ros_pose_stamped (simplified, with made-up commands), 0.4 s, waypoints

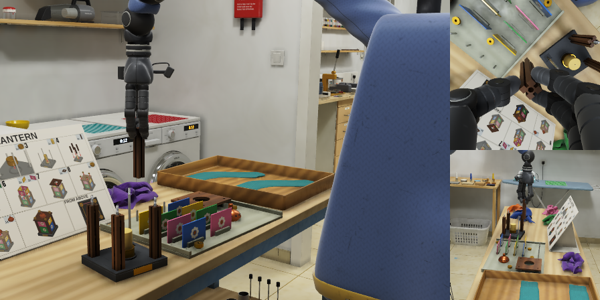R 733 1 292, -1 1 -100, -62 78 1, 12, tips 0 -17 176, 15 17 178, -15 18 177. Camera -242 975 506, 58 -79 -19, -80 -59 2
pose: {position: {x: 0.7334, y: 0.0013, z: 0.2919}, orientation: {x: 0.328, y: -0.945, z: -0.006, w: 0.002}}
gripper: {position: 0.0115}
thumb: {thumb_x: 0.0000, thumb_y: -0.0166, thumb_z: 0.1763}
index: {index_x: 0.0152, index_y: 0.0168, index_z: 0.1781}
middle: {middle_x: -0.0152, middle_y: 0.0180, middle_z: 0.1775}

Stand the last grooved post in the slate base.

pose: {position: {x: 0.6980, y: 0.0682, z: 0.3022}, orientation: {x: 0.313, y: -0.950, z: -0.013, w: 0.005}}
gripper: {position: 0.0000}
thumb: {thumb_x: 0.0000, thumb_y: -0.0060, thumb_z: 0.1724}
index: {index_x: 0.0152, index_y: 0.0079, index_z: 0.1749}
middle: {middle_x: -0.0152, middle_y: 0.0103, middle_z: 0.1746}
